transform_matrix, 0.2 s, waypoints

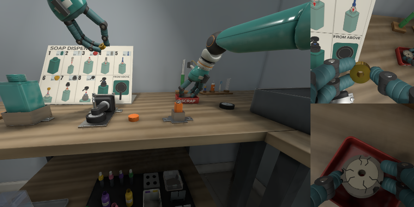R 719 112 35, 32 43 -85, 80 -60 0, 44, tips 0 -32 145, 12 30 146, -12 30 146. L 485 370 231, 73 -8 -68, 22 -91 34, 16, tips 0 16 145, 12 -16 146, -12 -16 146. Base. Head 24 17. Camera 180 38 146, 88 39 -29, 40 -91 0
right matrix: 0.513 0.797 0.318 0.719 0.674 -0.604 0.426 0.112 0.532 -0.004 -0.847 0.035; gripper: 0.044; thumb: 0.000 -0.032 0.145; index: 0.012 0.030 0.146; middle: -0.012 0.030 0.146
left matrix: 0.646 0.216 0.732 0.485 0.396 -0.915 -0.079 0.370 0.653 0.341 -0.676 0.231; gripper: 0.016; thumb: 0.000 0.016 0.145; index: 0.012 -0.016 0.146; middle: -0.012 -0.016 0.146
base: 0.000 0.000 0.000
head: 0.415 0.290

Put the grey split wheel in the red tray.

right matrix: 0.514 0.797 0.318 0.719 0.674 -0.604 0.425 0.112 0.531 -0.004 -0.847 0.032; gripper: 0.043; thumb: 0.000 -0.033 0.145; index: 0.012 0.031 0.146; middle: -0.012 0.031 0.146
left matrix: 0.646 0.216 0.732 0.485 0.395 -0.915 -0.079 0.370 0.653 0.341 -0.676 0.231; gripper: 0.001; thumb: 0.000 0.000 0.138; index: 0.012 -0.003 0.142; middle: -0.012 -0.002 0.140
